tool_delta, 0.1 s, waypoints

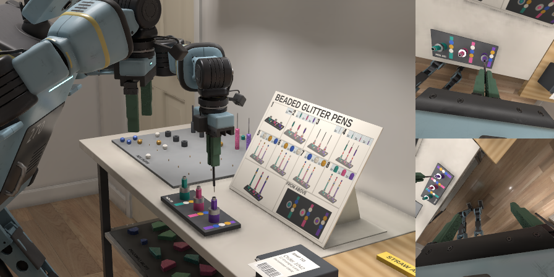R -132 321 1177, 0 100 0, -11 0 -99, 110. L 13 483 1387, 1 100 0, 48 -1 -88, 4. Base. Camera 1454, 0 30 96, 100 0 0

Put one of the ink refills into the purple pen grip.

R500499500500500500500 L500500520500500501496 B499500500
